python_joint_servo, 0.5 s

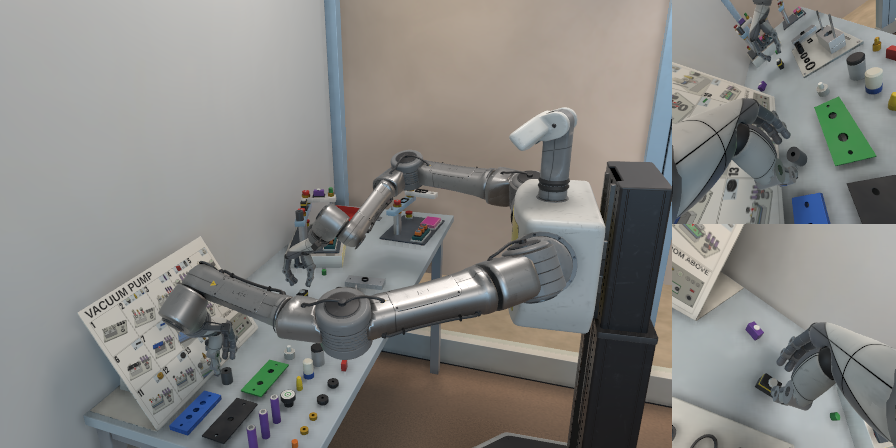R joints 87 42 -91 101 51 -72 97, 727 -69 848, 0 0 -100, 99 -15 0, 33, tips 15 26 134, 26 75 135, 7 75 135, -11 44 71. L joints 70 49 -51 51 111 -83 -70, 761 338 840, 0 0 -100, -14 99 0, 46, tips 14 -20 134, 26 -82 135, 7 -82 135, -11 -43 71. Torso joints 597. Base. Camera 145 1240 1583, 31 -88 -36, -95 -31 -5
right.servo_j([1.510, 0.734, -1.592, 1.765, 0.892, -1.248, 1.697])
right.gripper.move(0.033)
right.move_thumb(0.015, 0.026, 0.134)
right.move_index(0.026, 0.075, 0.135)
right.move_middle(0.007, 0.075, 0.135)
right.move_ring(-0.011, 0.044, 0.071)
left.servo_j([1.219, 0.860, -0.894, 0.891, 1.933, -1.441, -1.220])
left.gripper.move(0.046)
left.move_thumb(0.014, -0.020, 0.134)
left.move_index(0.026, -0.082, 0.135)
left.move_middle(0.007, -0.082, 0.135)
left.move_ring(-0.011, -0.043, 0.071)
torso.move(0.597)
base.move(0.000, 0.000, 0.000)

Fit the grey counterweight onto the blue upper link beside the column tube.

right.servo_j([1.507, 0.735, -1.592, 1.767, 0.890, -1.247, 1.697])
right.gripper.move(0.032)
right.move_thumb(0.015, 0.027, 0.134)
right.move_ring(-0.011, 0.044, 0.072)
left.servo_j([1.216, 0.861, -0.895, 0.904, 1.932, -1.435, -1.212])
left.move_thumb(0.014, -0.019, 0.134)
left.move_index(0.026, -0.083, 0.135)
